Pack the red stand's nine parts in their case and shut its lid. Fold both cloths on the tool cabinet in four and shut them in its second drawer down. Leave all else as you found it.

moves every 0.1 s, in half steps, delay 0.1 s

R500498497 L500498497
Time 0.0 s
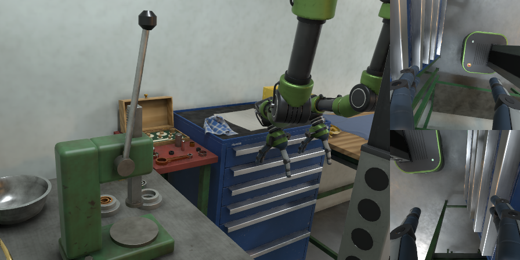C519 R646654629500600500439500579126t500425646i512574647m488574647e661570565 L588648579500600500561500421126t500575645i512426647m488426647e576568510

R500492497503502503500 L498492496501498501500
R501484496507504507500 L497482494506494503500
R504472493516506512500 L494468489510486504500
R504460490522508518500 L491452486516480506500
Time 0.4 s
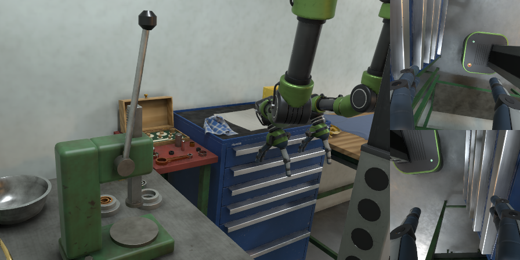C519 R646652629498600502440497580126t500425646i512574647m488574647e661570564 L587646579499600501563501422126t500575645i512426647m488426647e576568509

R504454487526512522500 L487440482519476509500
R505452488529514524500 L486434479520474511500
R504450490525518526500 L485432481520472511500
R504446493519522526500 L485430481519472509500
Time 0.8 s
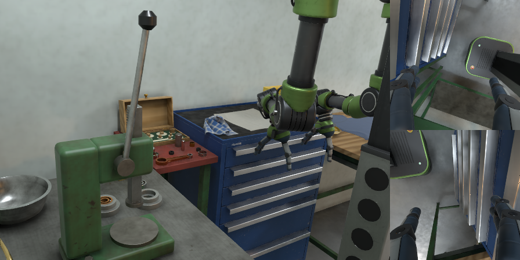C519 R646646627487598517446479582126t500425646i512574647m488574647e665570552 L585637577494599511572512431126t500575645i512426647m488426647e576570498

R504442493517526526500 L482430484520472508500
R504436493514528526500 L480430487522472509500
R504434493512530528500 L475430488520472511500
R503430494511530526500 L470430488520472511500
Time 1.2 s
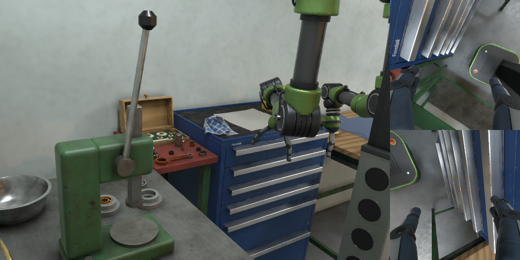C519 R646636627476593528462465586126t500425646i512574647m488574647e666569542 L582626575487597520581523445126t500575645i512426647m488426647e576570488

R501432496510530528500 L466430490520474508500
R499432499511530526500 L462430494521474506500
R493434505512530528500 L456430497521474503500
R488436508512528528500 L450432500523474502500
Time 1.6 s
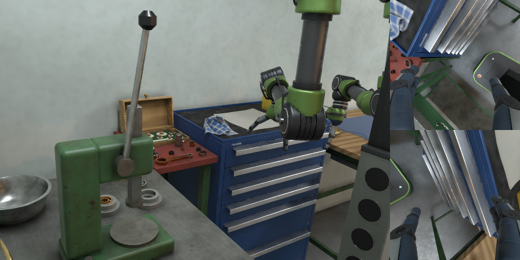C519 R646625627469587538483455588126t500425646i512574647m488574647e665568536 L577615574479594528587531461126t500575645i512426647m488426647e577570480

R484436515510528528500 L445432503521474501500
R478436518504528528500 L439432507521474501500
R473434524500530530500 L435432508521476501500
R469432528497530530500 L434430510523476499500
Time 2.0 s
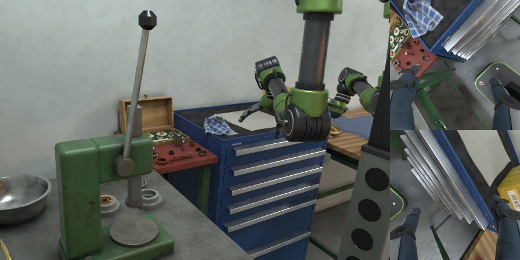C519 R643615630463580548504450587126t500425646i512574647m488574647e663567532 L567604575475590536591535478126t500575645i512426647m488426647e578570477

R463430534494528530500 L432430511523476499500
R459430538494528530500 L431430513523474502500
R455428543494528530500 L430432514523474502500
R451428544493528531500 L428434515523474502500
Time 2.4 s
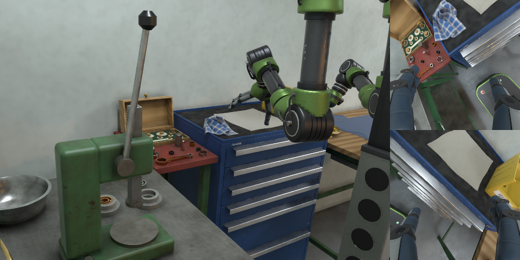C519 R637604636459575552526455585126t500425646i512574647m488574647e663568536 L556593577470585543593536494126t500575645i512426647m488426647e580569477

R448426547494528533500 L427436517523476499500
R447422549496528531500 L427440520521476498500
R445422550496528531500 L425444525521476495500
R444422549494528530500 L422448528522478493500
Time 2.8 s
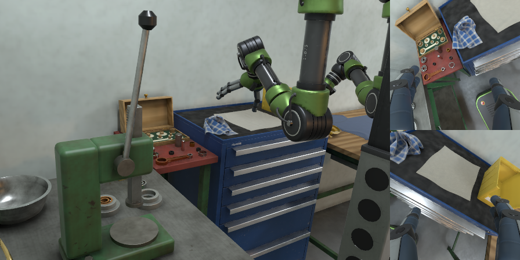C519 R629592644455569557547464581126t500425646i512574647m488574647e664569542 L545583581464580548593535511126t500575645i512426647m488426647e580570480

R442422550493526529500 L422452531522480491500
R442422550494526524500 L421454533522482491500
R441420552492524520500 L419456537521482489500
R441420552492522517500 L418458538521482489500
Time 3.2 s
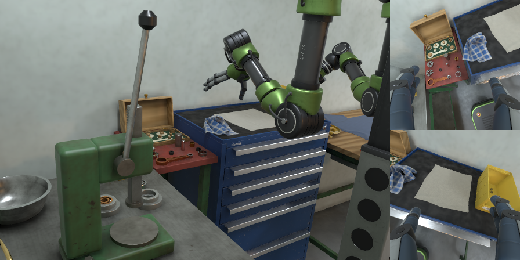C519 R620580652455565561563475574126t500425646i512574647m488574647e664570550 L532575587463576554593527525126t500575645i512426647m488426647e577570488

R443420553491522516500 L418460541522484488500
R441420555491522516500 L418462541524484489500
R440420556491522516500 L418462541524482489500
R437418556491522516500 L418462541522482488500
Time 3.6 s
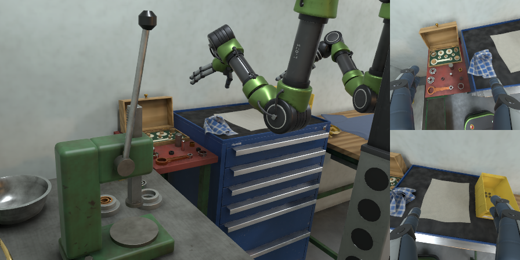C519 R610567662457565563573484566126t500425646i512574647m488574647e663570562 L519569594463572559591517537126t500575645i512426647m488426647e571570496

R437416556491522516500 L418462541522482488500
R437416556491522516500 L418462541522482488500
R442424550492520514500 L426466535519484491500
R453436541493516513500 L439472531517486494500
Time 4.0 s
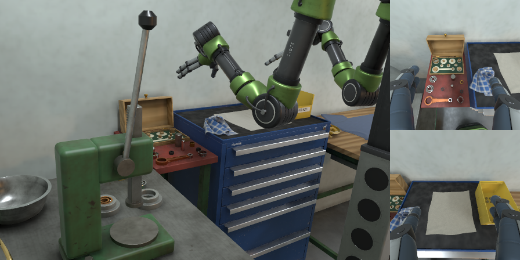C519 R600554671460565565582494557126t500425646i512574647m488574647e658568576 L506563601462567563588506547126t500575645i512426647m488426647e563568502

R469456528496512510500 L460480520513490495500
L478486509
R494486503
hold
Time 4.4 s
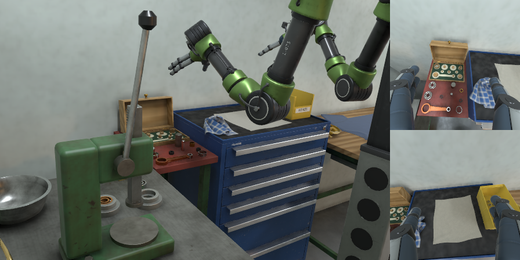C519 R595548676461564566586500552126t500425646i512574647m488574647e654565584 L499560605461564565586500552126t500575645i512426647m488426647e559567506

hold
hold
hold
hold
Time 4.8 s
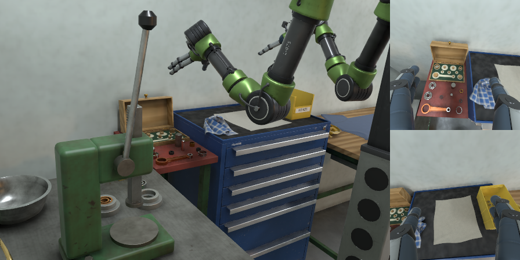C519 R595547676460564566586500551126t500425646i512574647m488574647e654565584 L499560605460564566586500552126t500575645i512426647m488426647e559567506

hold
R503498497 L503498497
R504498496 L504498496
hold
hold
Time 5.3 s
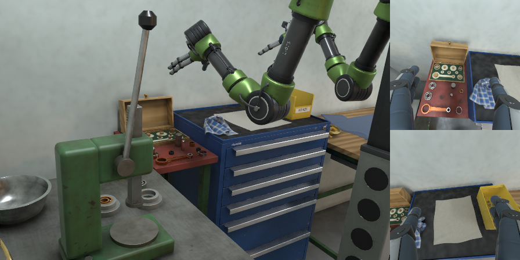C519 R595547676460564566586500552126t500425646i512574647m488574647e654565584 L499560605460564566586500552126t500575645i512426647m488426647e559567506

hold
hold
B503503499
B512509495
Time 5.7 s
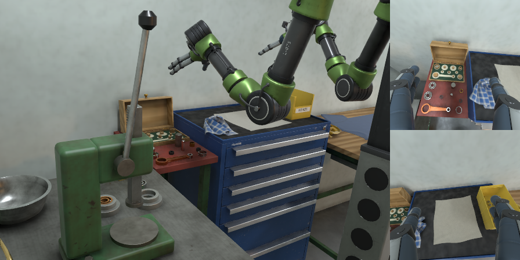C519 R595547676460564566586500551126t500425646i512574647m488574647e654565584 L499560605460564566586500552126t500575645i512426647m488426647e559567506

B523517489
B534525485
B542531482
B546534480
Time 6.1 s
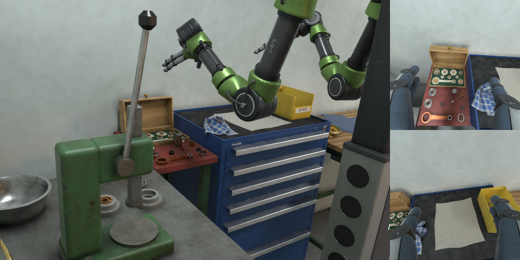C519 R589547681462564567587500548126t500425646i512574647m488574647e645565587 L490559613462564567587500549126t500575645i512426647m488426647e548567511

B547535479
B546533480
R511496494500500500500 B540529482
B532524485
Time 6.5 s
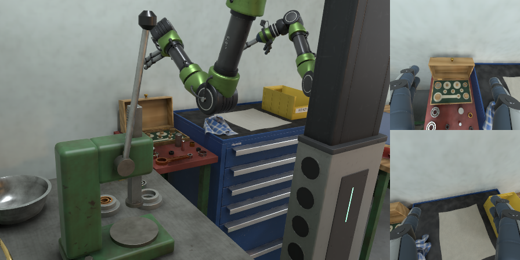C519 R573548691467564569590500543126t500425646i512574647m488574647e626565593 L470560630467564569590500543126t500575645i512426647m488426647e524567524

R513496495 B522517490
B511508495
hold
hold
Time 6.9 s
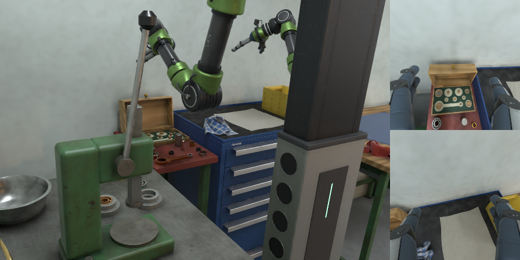C519 R568548695469564570591499540126t500425646i512574647m488574647e616565597 L464560637469564570591500541126t500575645i512426647m488426647e512567530

hold
hold
hold
hold
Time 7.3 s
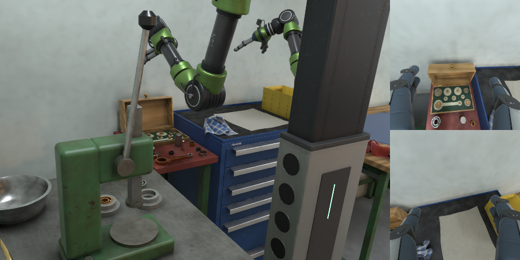C519 R570547695469564570591500541126t500425646i512574647m488574647e617565597 L466559636469564570591500541126t500575645i512426647m488426647e512567530

hold
hold
hold
hold
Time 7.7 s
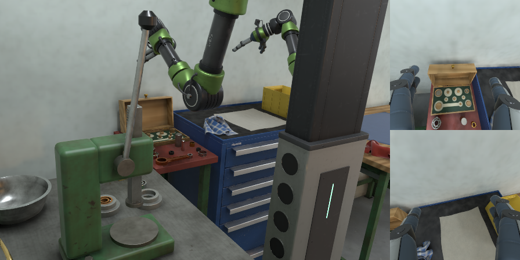C519 R569547695469564570591500541126t500425646i512574647m488574647e616565597 L465560637469564570591500541126t500575645i512426647m488426647e512567531

hold
hold
hold
R500500497 L500502497
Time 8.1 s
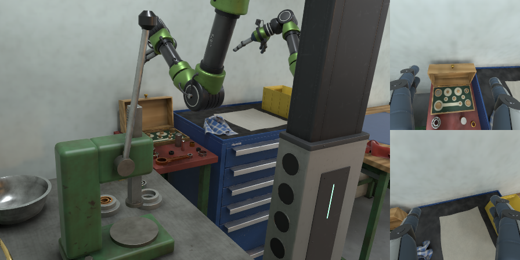C519 R569547695469564570591500541126t500425646i512574647m488574647e616565597 L465560636469564570591500541126t500575645i512426647m488426647e512567531

R501508496e499510501 L501508496e499510501
R503522497e499524501 L501522496e499524501
R503542497e500540500 L503540497e499540501
R501558499e500552497 L501558499e501550499
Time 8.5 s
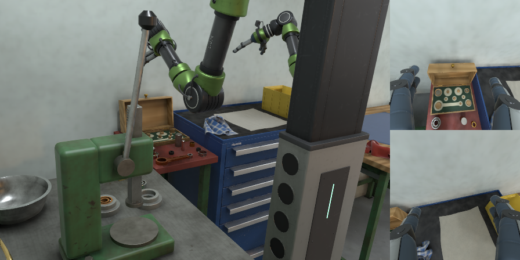C519 R569550695469564570591500541126t500425646i512574647m488574647e616567597 L465562636469564570591500541126t500575645i512426647m488426647e512568530

R500566497e500556494 L501566499e503556497
R500562497e500558497 L500564497e501556499
R500556497e500556500 L500556497e499556501
R500554497e499556501 L500554497e499556501
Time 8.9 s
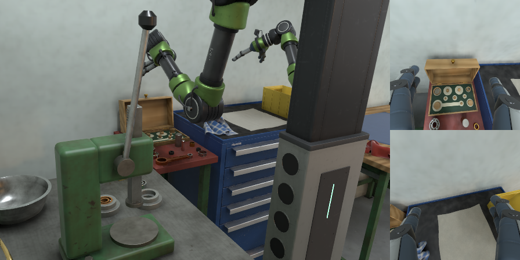C519 R569560695469564570591500541126t500425646i512574647m488574647e617575596 L465572636469564570591500541126t500575645i512426647m488426647e513577530

R501554499e500556503 L501554499e497556503
R501554499e500556503 L501554499e499556501
R501554499e500556503 L501554499e497556503
R501550499e499554504 L500550497e496556504
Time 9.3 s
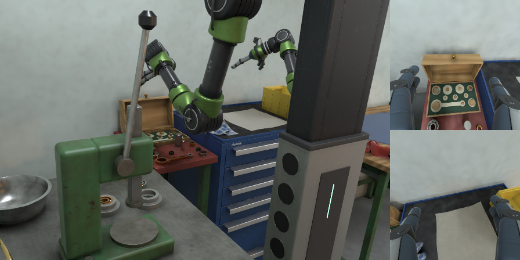C519 R569569695469564570591500541126t500425646i512574647m488574647e617584596 L465581636469564570591500541126t500575645i512426647m488426647e513586530

R500538497e496550510 L500538497e493550507
hold
hold
hold
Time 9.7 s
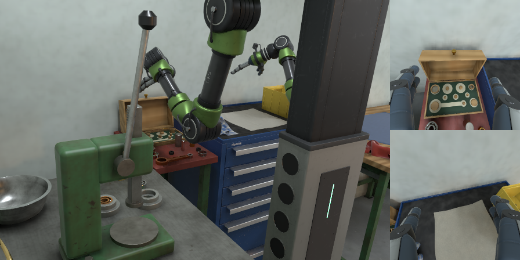C519 R569575695469564570591500541126t500425646i512574647m488574647e616592597 L465587636469564570591500541126t500575645i512426647m488426647e512594530

hold
R503500497
L503504497497504506500
L501506496495508512500
L503512494491514519500
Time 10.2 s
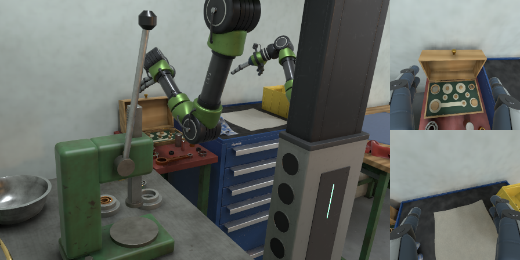C519 R569575695469564570591500541126t500425646i512574647m488574647e616593597 L465587636469564570591501540126t500575645i512426647m488426647e512594531

L503514491488518525500
L504516490485522527500
L504518490486522530500
L504518490484524532500
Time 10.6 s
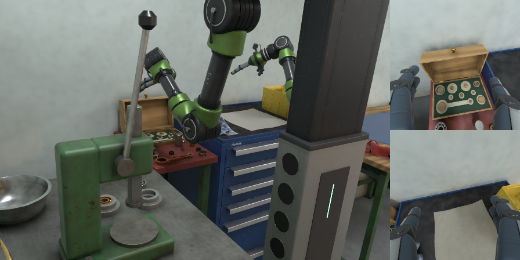C519 R569575695469564570591500541126t500425646i512574647m488574647e616593597 L465590635467564569594514532126t500575645i512426647m488426647e512594531

L504518490484524532500
L504518490484524532500
L504518490484524532500
L502518489484522532500
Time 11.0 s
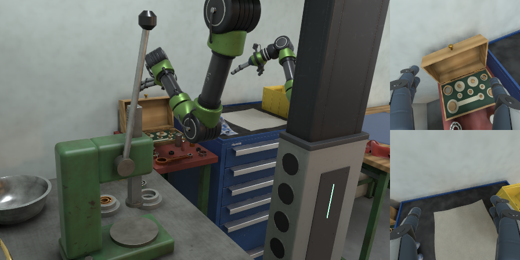C519 R569575695469564570591500541126t500425646i512574647m488574647e616593597 L466593634465564568593533517126t500575645i512426647m488426647e513594532

L504518487484522532500
L504518487484522532500
L505518488484524532500
L505518488483524530500
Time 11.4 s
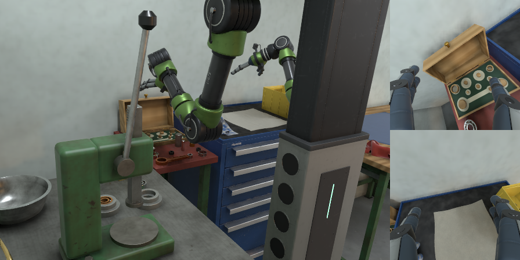C519 R569575695469564570591500541126t500425646i512574647m488574647e616593597 L466596633462563568587550503126t500575645i512426647m488426647e514594532

L505518488483524530500
L505518488483524530500
L504516490484524532500
L502514489483524530500
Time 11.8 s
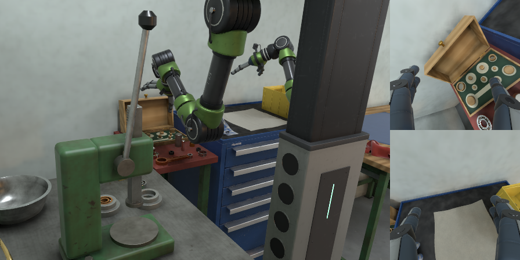C519 R569575695469564570591500541126t500425646i512574647m488574647e616593597 L467599631460562567576563486126t500575645i512426647m488426647e515595531

L504514490484524529500
L502514489483526528500
L504514487483526528500
L504512487483526528500
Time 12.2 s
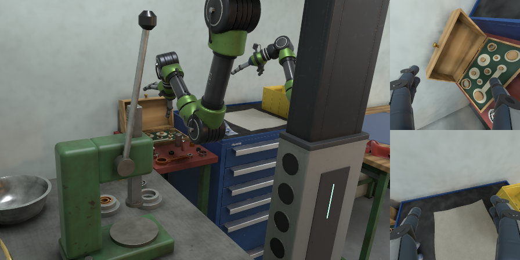C519 R569575695469564570591500541126t500425646i512574647m488574647e616593597 L467601630459562568562573471126t500575645i512426647m488426647e516595531

L505512488481526529500
L505512488480526528500
L505512488480526528500
L505512488481526526500
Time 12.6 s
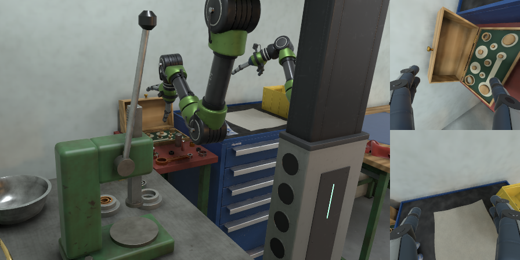C519 R569575695469564570591500541126t500425646i512574647m488574647e616593597 L468603628460562567545578455126t500575645i512426647m488426647e517595530

L505512486483526528500
L504512484483526528500
L505510486481526529500
L505508486481526529500
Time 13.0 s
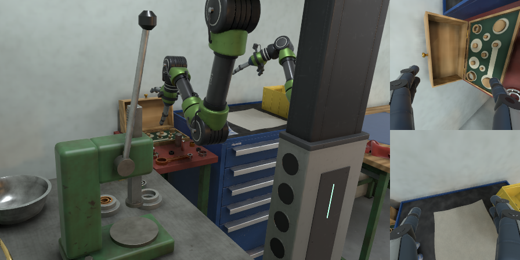C519 R569575695469564570591500541126t500425646i512574647m488574647e616593597 L468606626460563567525578442126t500575645i512426647m488426647e519596529

L506508484483526528500
L506508484480526525500
L506508484478526521500
L506508484475528518500
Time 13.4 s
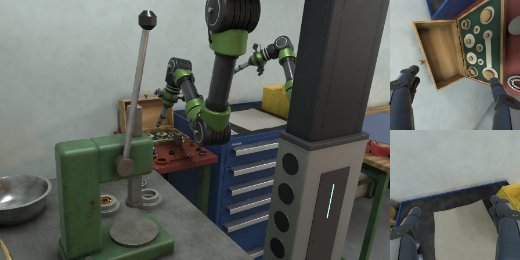C519 R569575695469564570591500541126t500425646i512574647m488574647e616593597 L469607624460563567504574433126t500575645i512426647m488426647e521596527

L506508484474528517500
L506506484472528515500
L506506484472528515500
L506506481472530515500
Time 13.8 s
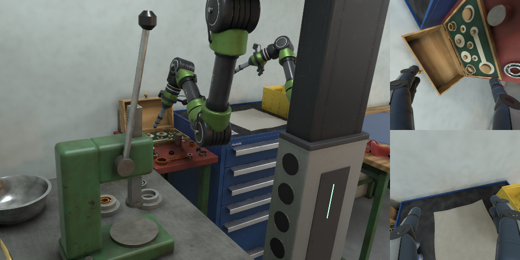C519 R569575695469564570591500541126t500425646i512574647m488574647e616593597 L470609622464569563486563424126t500575645i512426647m488426647e521596527

L508506480472530515500
L508504480472528515500
L509504481474528514500
L509504481474528514500
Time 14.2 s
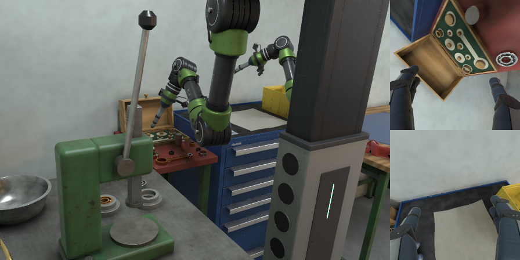C519 R569575695469564570591500541126t500425646i512574647m488574647e616593597 L471610619468575558468549419126t500575645i512426647m488426647e521596528

L508506483475528515500
L506506484476524514500
L507504487482520511500
L504502490489512506500
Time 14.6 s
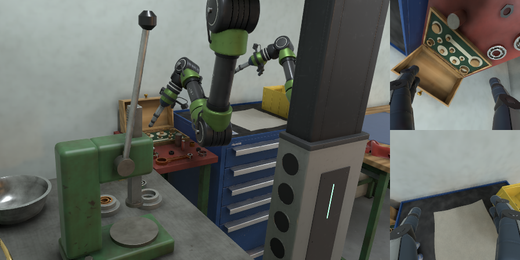C519 R569575695469564570591500541126t500425646i512574647m488574647e616593597 L473611617470580552452534419126t500575645i512426647m488426647e522596527

L503500494494506503500
hold
hold
hold
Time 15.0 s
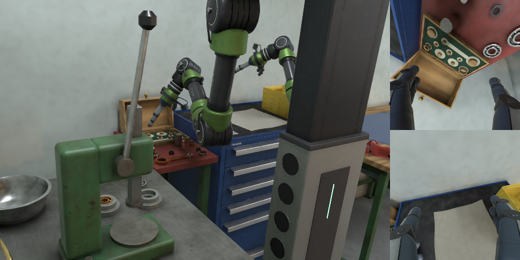C519 R570575695469564570591500541126t500425646i512574647m488574647e616593597 L473611616470582549447529420126t500575645i512426647m488426647e522596527

L501500496494504500500
L501502493490510499500
L504504490484518499500
L505504488477524498500
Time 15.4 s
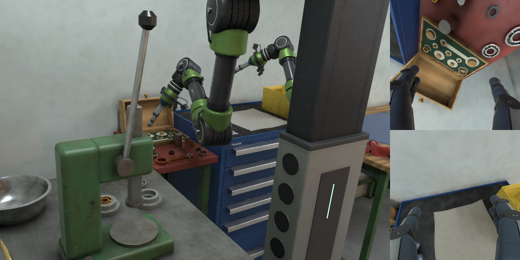C519 R570575695469564570591500541126t500425646i512574647m488574647e616593597 L473612615472584547445526421126t500575645i512426647m488426647e522596528

L507506487473528500500
L507506487472530498500
L509508487472530498500
L509508487470530500500
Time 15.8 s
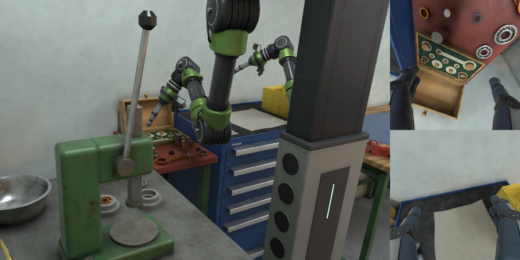C519 R569575695469564570591500541126t500425646i512574647m488574647e616593597 L474613613479590539433516427126t500575645i512426647m488426647e522596529

L508508486470530500500
L508508486472532498500
L508508486473532497500
L511510485474534495500
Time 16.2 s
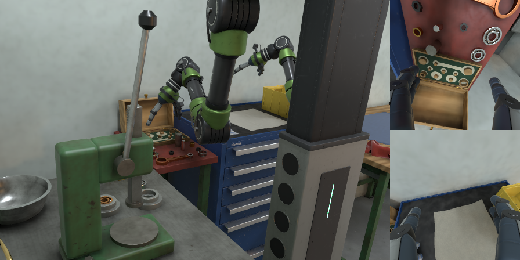C519 R570575695469564570591500541126t500425646i512574647m488574647e616593597 L476615611485595527422505438126t500575645i512426647m488426647e521595531

L511512485476534494500
L509512484479536494500
L508512486479536494500
L509512484479536494500
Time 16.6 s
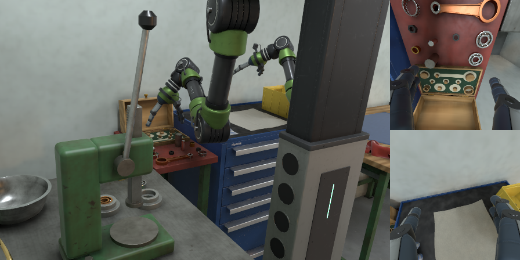C519 R570575695469564570591500541126t500425646i512574647m488574647e616593597 L477617609492598516411500454126t500575645i512426647m488426647e521595532

L509512484479536494500
L509512487480536492500
L509512487484530494500
L507508490486524495500
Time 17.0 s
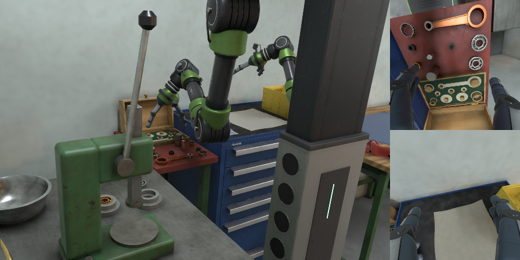C519 R570575695469564570591500541126t500425646i512574647m488574647e616593597 L479619607498600505404499472126t500575645i512426647m488426647e521595532

hold
L503502494496508499500
hold
hold
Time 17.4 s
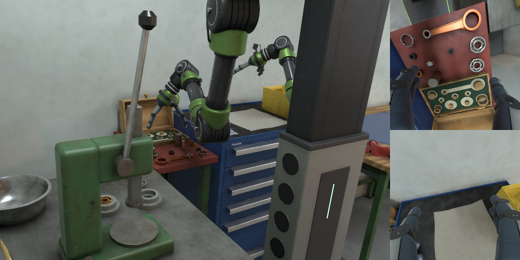C519 R570575695469564570591500541126t500425646i512574647m488574647e616593597 L480620606500600500402500481126t500575645i512426647m488426647e521595532

hold
L500500497500502500500t500496500i500504500m500504500
L501502496500506500500t500488500i500512500m500512500
L503506494500510500500t500488500i500512500m500512500
L504508493500514500500t500489500i500511500m500511500
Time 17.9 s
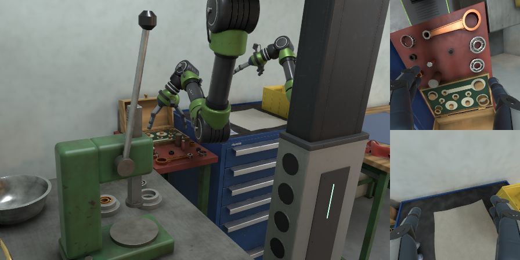C519 R570575695469564570591500541126t500425646i512574647m488574647e616593597 L480620606500600500402500482122t500570646i512431647m488431647e521595532

L505510491500516500500t500489500i500511500m500511500
L505512491500516500500t500489500i500511500m500511500
L505512491500516500500t500489500i500511500m500511500
L505512491500516500500t500489500i500511500m500511500
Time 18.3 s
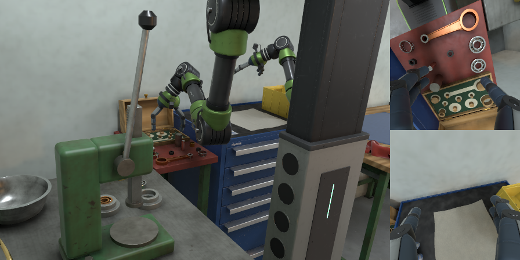C519 R570575695469564570591500541126t500425646i512574647m488574647e616593597 L481622605500600500401500490093t500556646i512446647m488446647e522596529

L505512491500518500500t500489500i500511500m500511500
L505512491503518500500t500489500i500511500m500511500
L505512491503518500500t500489500i500512500m500512500
L505512488500516500500t500488500i500512500m500512500
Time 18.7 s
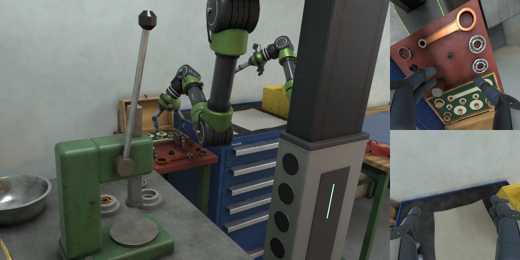C519 R569575695469564570591500541126t500425646i512574647m488574647e616593597 L481624604500600500400500499067t500543646i512458647m488458647e523596526

L504510490500516500500t500488500i500512500m500512500
L504510490500516500500t500496499i500503499m500503499
L505512491500516500500t500487497i500510498m500510498
L505512491500516500500t500496499i500503499m500503499
